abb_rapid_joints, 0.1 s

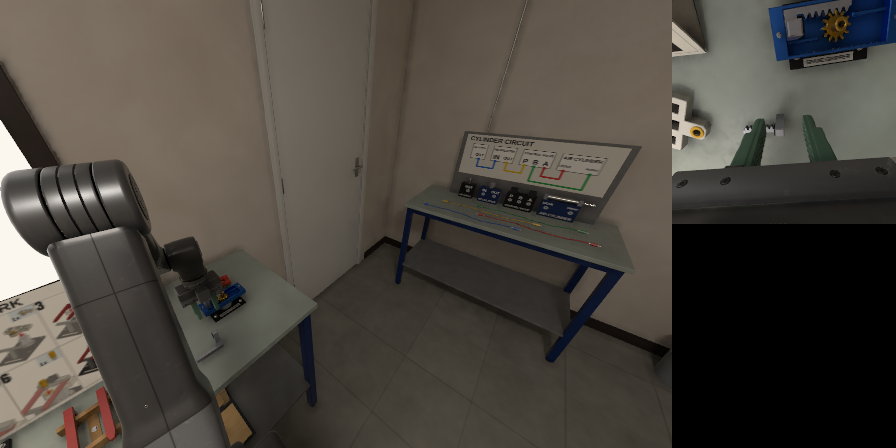R joints 7 39 88 0 53 -9, 540 -129 116, 1 0 -100, 3 -100 0, 40. Torso joints 445. Base. Camera -104 -64 712, 62 -61 -49, -70 -72 0
MoveAbsJ [7.4,38.6,87.7,-0.2,53.3,-9.1], vmax, fine, tool0;
g_MoveTo 39.9;
Set_torso [444.8];
Set_base [0.0,0.0,0.0];

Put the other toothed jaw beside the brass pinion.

MoveAbsJ [7.2,37.4,94.4,-0.2,47.8,-7.6], vmax, fine, tool0;
Set_base [0.0,-0.1,0.0];
